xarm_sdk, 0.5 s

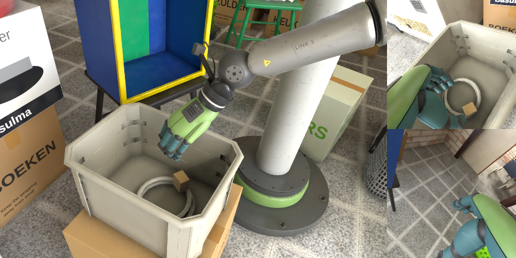R 342 -497 827, 0 0 -100, 100 0 0, 96, tips 15 -12 123, 21 106 124, 4 106 125, -13 107 122, -28 104 102. L 330 414 564, 5 -30 -95, -72 -67 18, 59, tips 15 -10 124, 21 -84 126, 4 -84 125, -13 -84 122, -28 -86 109. Camera 244 903 1024, 9 -75 -65, -98 -19 8
right.set_servo_cartesian([342.3, -497.3, 827.3, 180.0, 0.0, 90.0])
right.set_gripper_position(850)
right.move_thumb(14.9, -12.0, 123.1)
right.move_index(21.1, 105.6, 124.2)
right.move_middle(3.9, 106.3, 125.3)
right.move_ring(-12.6, 106.7, 121.6)
right.move_little(-28.1, 104.3, 102.2)
left.set_servo_cartesian([330.0, 413.6, 563.7, 169.5, -14.3, -44.6])
left.set_gripper_position(524)
left.move_thumb(14.9, -9.8, 124.3)
left.move_index(21.2, -83.9, 125.5)
left.move_middle(4.2, -84.2, 124.9)
left.move_ring(-12.9, -84.1, 121.5)
left.move_little(-27.8, -86.0, 109.4)

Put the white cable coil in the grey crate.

right.set_servo_cartesian([342.4, -497.3, 827.3, 180.0, 0.0, 90.0])
left.set_servo_cartesian([332.2, 411.9, 625.3, 169.3, -14.7, -44.7])
left.set_gripper_position(530)
left.move_thumb(14.7, -9.3, 124.3)
left.move_index(21.2, -83.6, 125.4)
left.move_middle(4.2, -84.0, 125.0)
left.move_ring(-12.8, -85.1, 121.5)
left.move_little(-27.4, -86.7, 108.7)
